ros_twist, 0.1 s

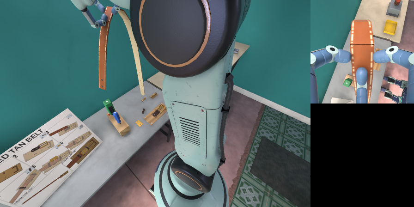R 481 -96 650, 22 -67 -71, -93 8 -36, 28, tips 0 -27 133, 23 14 134, -10 5 127. Base. Head -47 50. Camera 21 154 767, 44 -47 -77, -73 -69 0

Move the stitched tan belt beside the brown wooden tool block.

twist: {linear: {x: -0.181, y: -0.027, z: 0.009}, angular: {x: 0.52, y: 0.09, z: -0.52}}
gripper: {position: 0.012}
thumb: {thumb_x: 0.000, thumb_y: 0.000, thumb_z: 0.000}
index: {index_x: 0.000, index_y: 0.000, index_z: 0.000}
middle: {middle_x: 0.000, middle_y: 0.000, middle_z: 0.000}
cmd_vel: {linear: {x: 0.000, y: 0.000}, angular: {z: 0.00}}
head: {pan: 0.00, tilt: 0.00}
